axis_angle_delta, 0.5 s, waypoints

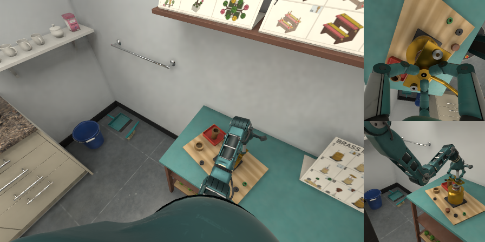R 577 -90 201, 0 0 -100, -87 50 0, 22, tips 0 -20 135, 16 9 134, -17 10 135. Base. Camera 101 27 918, 58 22 -78, 35 -93 0

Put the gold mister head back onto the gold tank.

position: 0.1 -0.1 -2.3; gripper: 0.8; thumb: 0.0 1.3 -0.8; index: -1.8 -0.9 -1.5; middle: 2.0 -1.0 -1.7
base: 0.0 0.0 0.0
